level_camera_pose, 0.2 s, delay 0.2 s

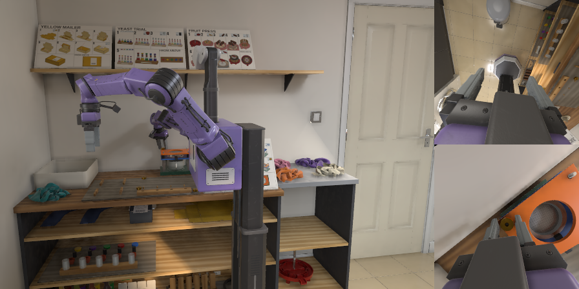R -368 403 2178, 11 94 33, 95 0 -30, 37. L -447 209 1159, 0 100 0, -18 0 98, 94. Base. Camera 1417, 0 17 98, 100 0 0
R408601795511594533595500470037 L388552540500600500482500598094 B500500500

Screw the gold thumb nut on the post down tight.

R408601794498594534600500505037
